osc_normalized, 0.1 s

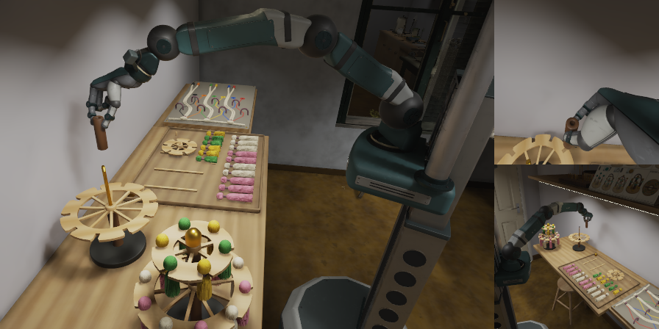R 681 507 331, -3 50 -86, 100 5 0, 9, tips 15 29 124, 15 62 125, 7 45 63. Base. Camera 67 991 658, 36 -78 -51, -89 -45 6

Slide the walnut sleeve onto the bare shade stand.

[-0.097, 0.091, 0.039, 0.005, 0.002, 0.038, 1.00, 0.000, 0.000, 0.000, 0.000, 0.000, 0.000, 0.000, 0.000, 0.000, 0.000, 0.000, 0.000]
